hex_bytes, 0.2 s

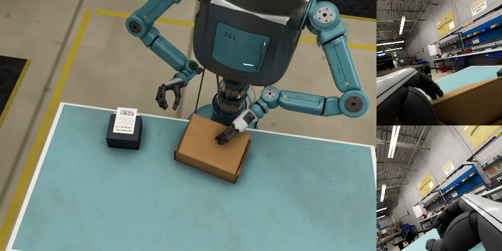R -5 1266 866, 6 13 -99, -91 -40 -11, 22, tips 15 28 124, 21 65 125, 4 65 125. L 190 1255 741, -63 77 -10, 36 41 84, 63, tips 17 -6 124, 21 -81 125, 4 -87 125. Base. Camera 1365, 4 85 52, 100 -5 0

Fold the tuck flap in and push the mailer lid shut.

7858D479C86D77D656C578008008008008008008008008007FB85E80F7107FB75A5C88098257FF8017FE8008017ED802800800800
